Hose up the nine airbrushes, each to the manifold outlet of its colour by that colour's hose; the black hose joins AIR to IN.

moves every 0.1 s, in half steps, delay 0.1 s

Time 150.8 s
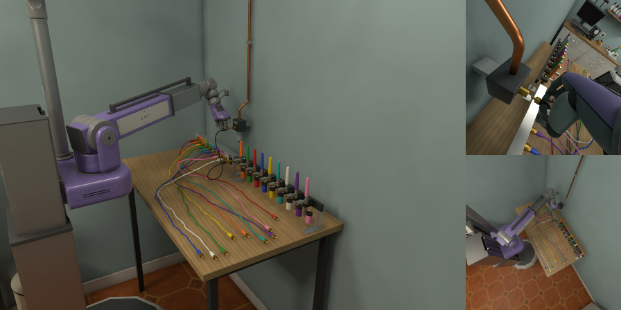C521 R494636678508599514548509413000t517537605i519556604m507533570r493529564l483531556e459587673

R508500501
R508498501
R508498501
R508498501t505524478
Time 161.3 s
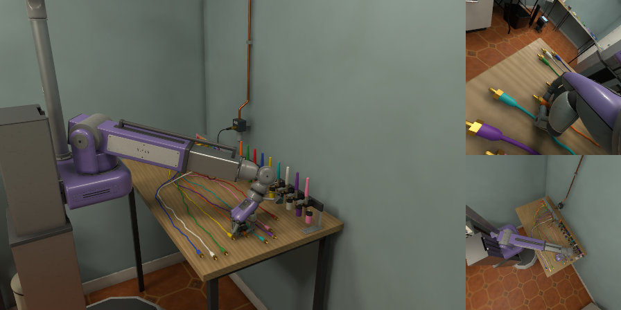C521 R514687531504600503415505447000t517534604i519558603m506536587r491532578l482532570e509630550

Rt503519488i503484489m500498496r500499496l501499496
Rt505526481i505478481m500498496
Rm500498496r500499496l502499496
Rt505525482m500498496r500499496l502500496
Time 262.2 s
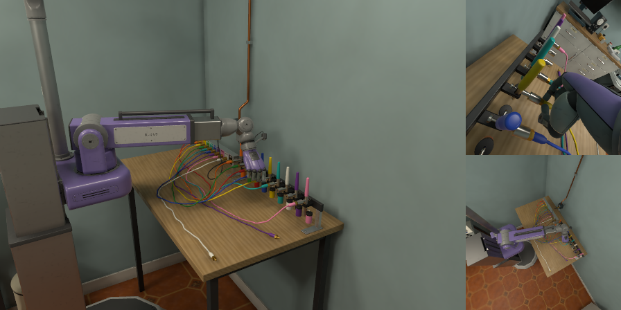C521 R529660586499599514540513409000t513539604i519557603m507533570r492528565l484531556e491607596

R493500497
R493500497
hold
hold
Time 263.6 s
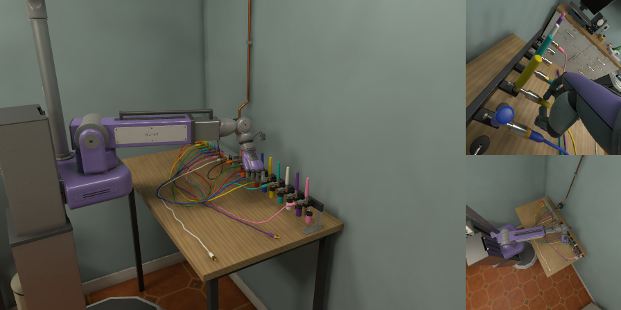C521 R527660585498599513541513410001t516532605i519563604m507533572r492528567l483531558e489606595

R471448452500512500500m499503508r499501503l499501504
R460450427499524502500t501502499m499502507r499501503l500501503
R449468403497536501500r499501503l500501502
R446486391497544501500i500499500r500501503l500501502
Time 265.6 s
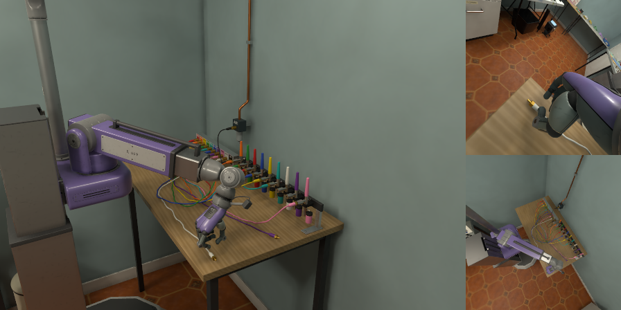C521 R489676498509599507421511440006t518530604i518566605m506536586r491532578l482532570e481619524

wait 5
R499498502
hold
hold
hold
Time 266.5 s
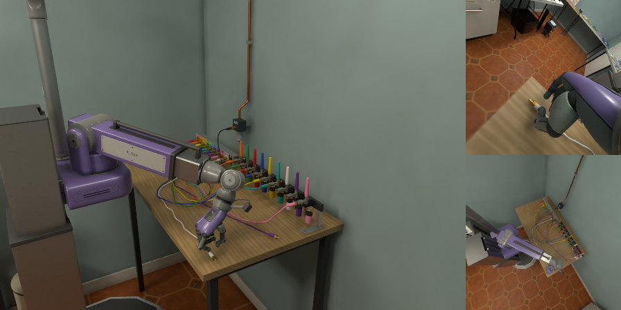C521 R489677498508599506421510440006t518530604i518566605m506536586r491532578l482532570e481621524

R494514504498516499500
R488530508498528499500
R491536507500524500500
R496532505
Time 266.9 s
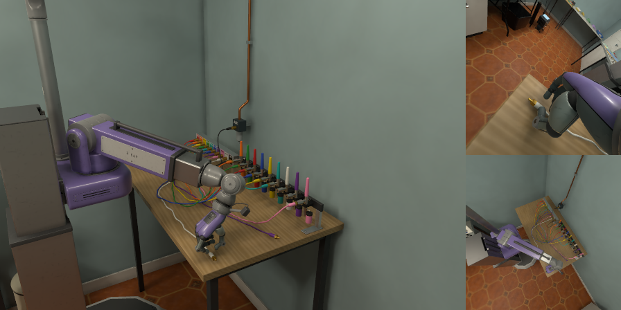C521 R487681499509599504414510450006t518530604i518566605m506536586r491532578l482532570e482623523

R501526503
R502518501
R500512500
R500506500
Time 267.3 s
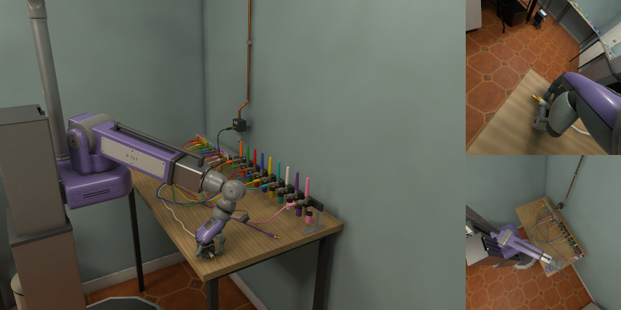C521 R487686499509599505413510452005t518530604i518565605m506536586r491532578l482532570e482628523

hold
R502504501
Ri500501501
hold
Ri500502502
Rt500503500i500498501
R503506499t500505500i500496500
hold
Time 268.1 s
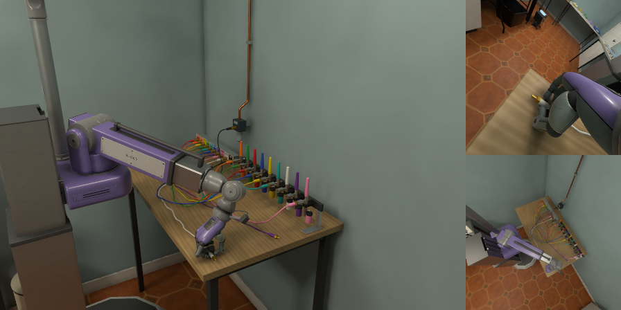C521 R487686499509599504413510452003t518532604i518564604m506537586r491532578l482532570e482628523

R503506499t500503500i500496501
R503504499t500502500i500497501
R503504497t500497500i500501502
Rt501508495i501493497m500499498r500499498l501500499
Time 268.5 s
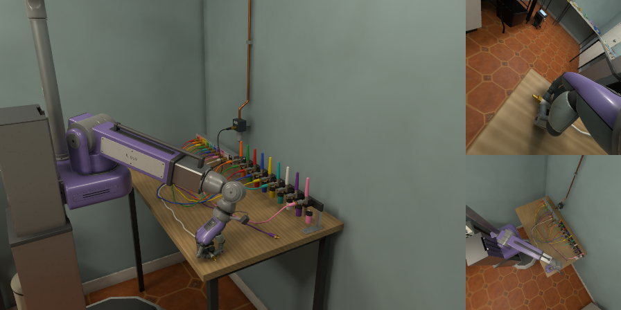C521 R487687499509599504413510452000t517535604i519559603m506537586r491532578l482532570e483629522

R503506499t502518488i503485490m500498496r500499496l501499496
Rt504525483i505480484m500498496l502499496
Rt504522485m500498496r500499496l502499496
Rt504524484i505479484m500498496r500499496l502500496
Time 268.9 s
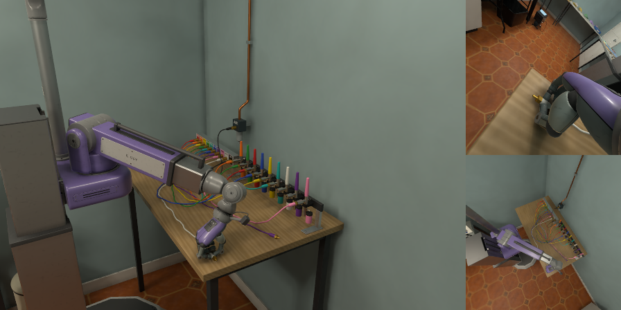C521 R488687498509599505413510452000t518537602i520557601m506535583r491531575l483531566e483629522

Rm500499496r500499496l501499496
Rm500499496r500499496l501499496
Rt504524482m500499496r500499496l500499496
Rm500499496r500499496
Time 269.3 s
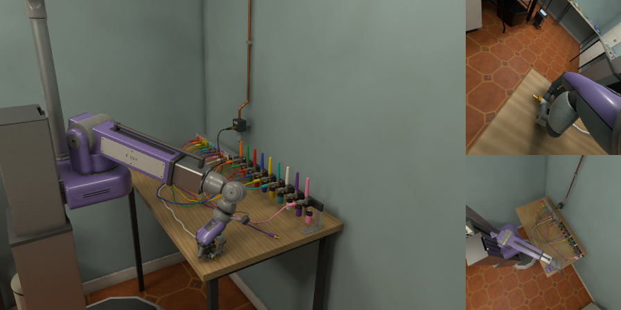C521 R488687498509599505413510452000t517537603i519557602m506533578r492529571l484530561e483629522

R500500500m500499496r500499496
R498480499m500499496r500500496l500501499
R496454499500498500500
R497422501500492500500i505479482m500500497r500500496l500501499
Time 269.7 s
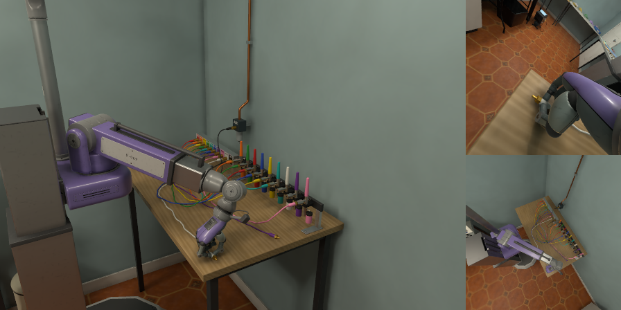C521 R488685498509599505413510452000t518538604i519557603m507532573r492529567l483530558e483628522

R503398510500482500500
R518390531501468498500
R534396550499456497500
R548408564498446499500
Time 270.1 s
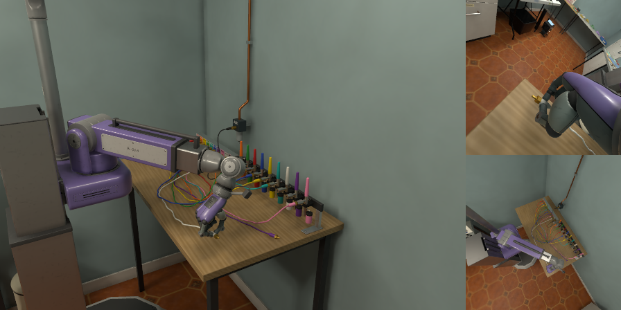C521 R490665502509599506422511439000t518538604i519557603m507532571r492528565l483531557e481612526

R557420574500440500500
R562438578501436498500
R566452583501434498500
R568470584501436498500
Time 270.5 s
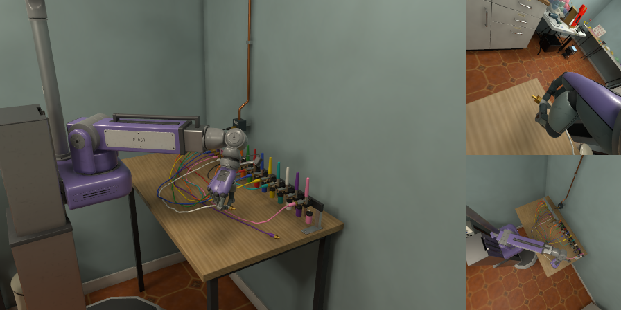C521 R501650517506599509454511412000t518538604i519557603m507532571r492528565l483531557e482599542

R571486588501436498500
R575504589501436498500
R576516592501436498500
R579528590503438497500
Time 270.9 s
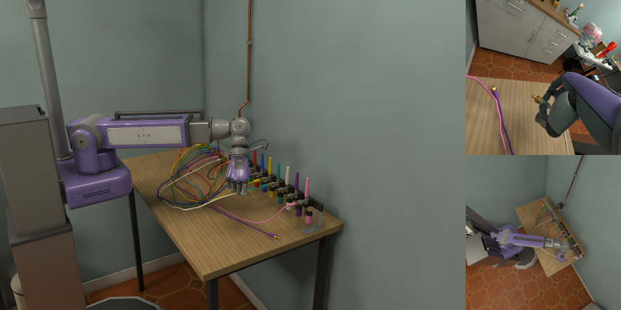C521 R515648535502599511496511401000t518538604i519557603m507532571r492528565l483531557e486596557

R578536588503442497500
R576542581503450499500
R573544573501458498500
R558538555501474498500
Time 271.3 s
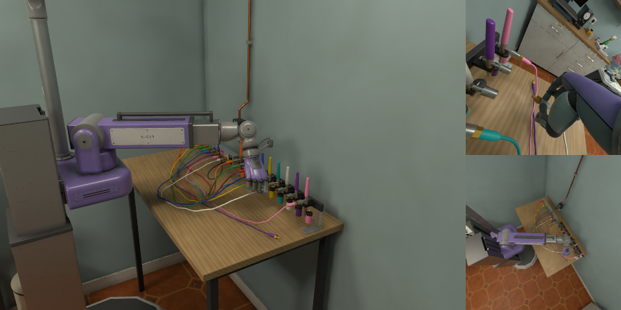C521 R530656552498599511533512406000t518538604i519557603m507532571r492528565l483531557e492602569

R540528535503488497500
R521514517503496499500
R509506505501498498500
hold
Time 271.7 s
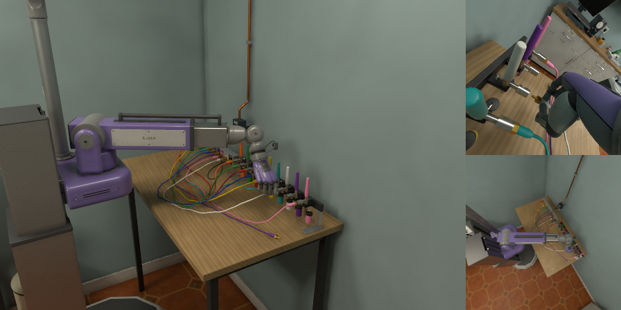C521 R537661558497599512541512409000t518538604i519557603m507532571r492528565l483531557e498607574

hold
R498498499
hold
hold
R498498499
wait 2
R500498500
R502496501
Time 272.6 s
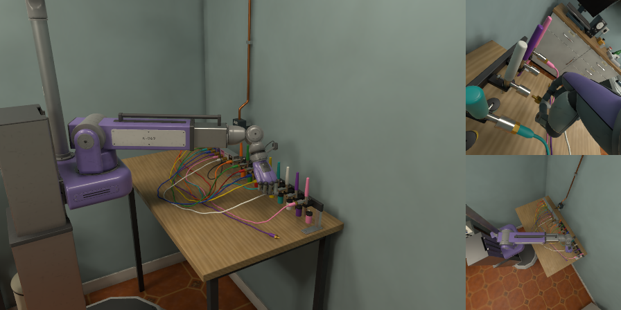C521 R537661558498599512541512410000t518538604i519557603m507532571r492528565l483531557e498607574

R503496503
R505498504
R507498505
R507498505
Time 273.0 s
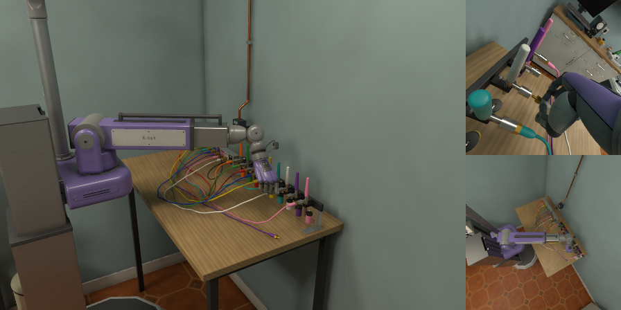C521 R538660559498599512541512410000t518538604i519557603m507532571r492528565l483531557e499607575

R507498505
R507500503
hold
hold
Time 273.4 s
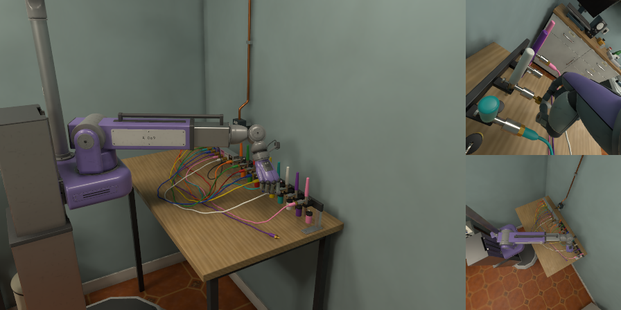C521 R539660560498599512541512409000t516538604i519557603m507532571r492528565l483531557e500607575

hold
hold
R497498501
R493498497
R487500495
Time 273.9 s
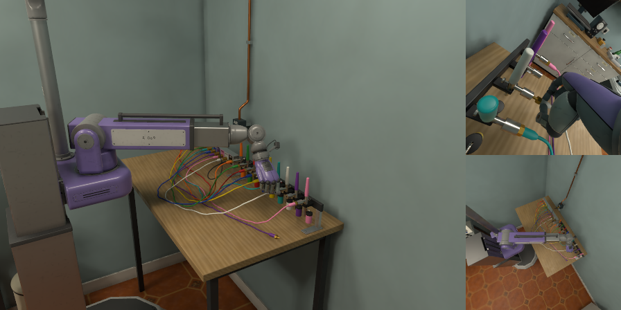C521 R539660560498599512541512410000t517538604i520557603m507532571r492528565l483531557e500607575

R488500493
R491498495
hold
hold
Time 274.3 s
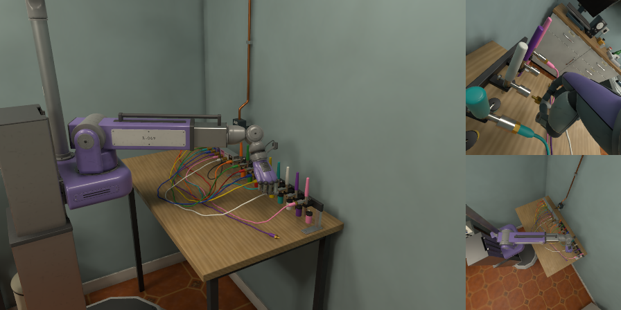C521 R537660559498599512541512410000t517538604i520557603m507532571r492528565l483531557e498607574

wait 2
R501502498
R504504500t505524480m500500499r500501498
R506502500
R507500503
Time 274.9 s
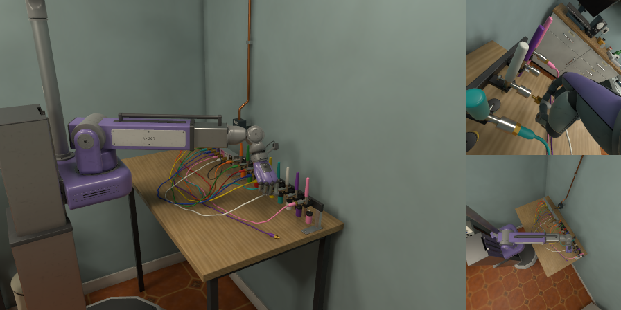C521 R538661559498599512541512410000t517538604i520557603m507532570r492529564l483531557e499607574

R507498505
R507498505
R507498505
R507498503
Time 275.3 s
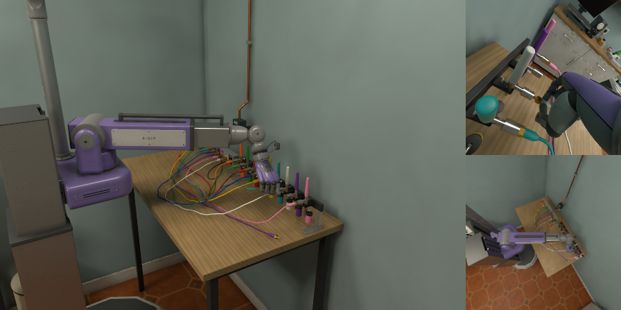C521 R539661559498599512541512410000t517538604i520557603m507532570r492529564l483531557e500607575

hold
hold
hold
R508500507
R515500512
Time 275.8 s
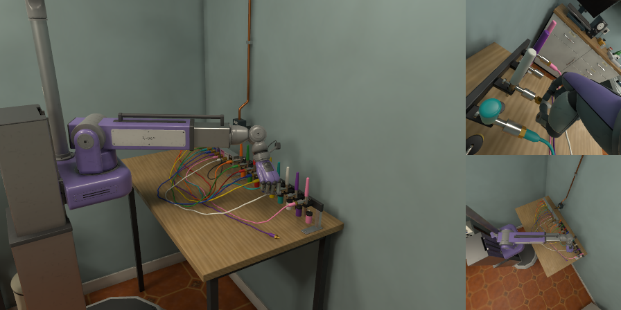C521 R540661560498599512541512410000t517538604i519557603m507532570r492529564l483531557e501607575

R520500516
R521498517
R523500519
R523500519
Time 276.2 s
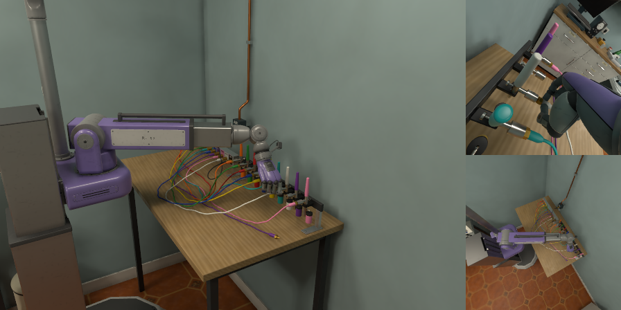C521 R541661561498599512541512409000t515538604i519557603m507532570r492529564l483531557e503607576

R519502518t507523481
hold
hold
hold
R507502509
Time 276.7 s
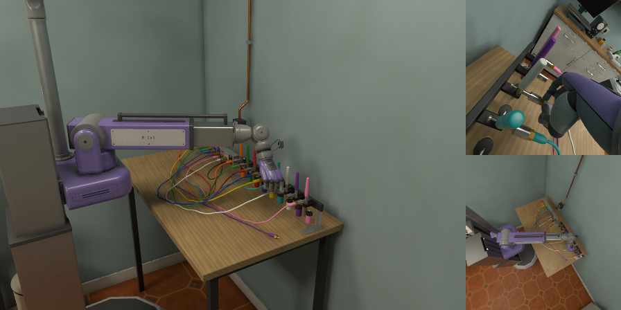C521 R543660562498599512540512409000t513539603i519557603m507532570r492529564l483531557e504607577

R503502503
R498502499
R494502498
R494502498
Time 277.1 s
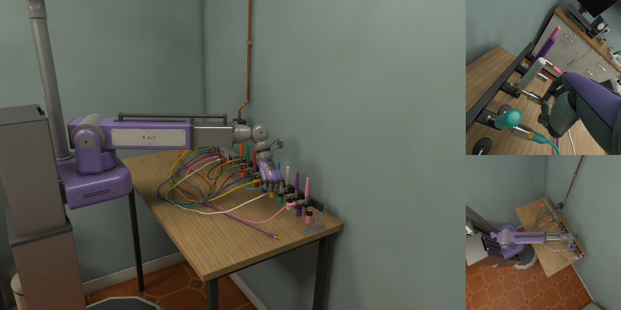C521 R542660562499599512541512409000t514539604i519557603m507532570r492529564l483531557e504607577

hold
hold
Rt503513492i502488492r500500499
R497500501t499500500i500501500r500501500
R499500502t500499500r499500500
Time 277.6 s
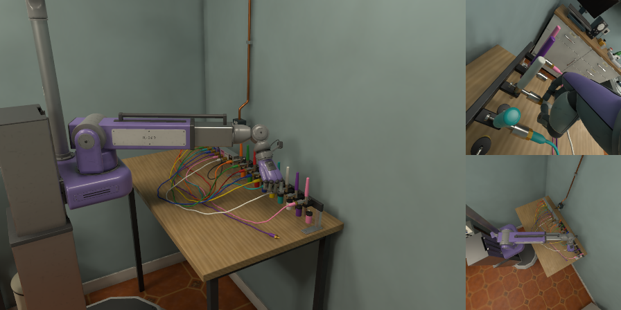C521 R542660561498599512541512410000t514538604i520557603m507532570r492529564l483531557e503607577

Rr500500499
Rt501499499i499500500r500500499
R496502499t501499499
R495500496t500495500i499504501m500500501r500500501l500500501
R491494495t501492501i499507502m500500503r499501504l500500502
